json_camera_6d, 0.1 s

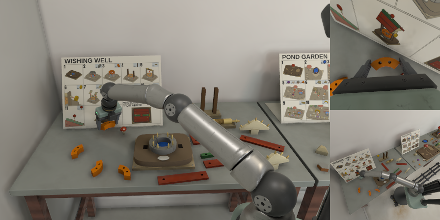R -279 70 1256, -21 67 72, 82 -28 50, 80. Camera 1611, -1 -88 -48
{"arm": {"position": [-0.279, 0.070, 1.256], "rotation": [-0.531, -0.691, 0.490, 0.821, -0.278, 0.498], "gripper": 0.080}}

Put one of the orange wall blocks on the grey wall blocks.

{"arm": {"position": [-0.246, 0.053, 1.240], "rotation": [-0.552, -0.684, 0.477, 0.805, -0.289, 0.518], "gripper": 0.068}}
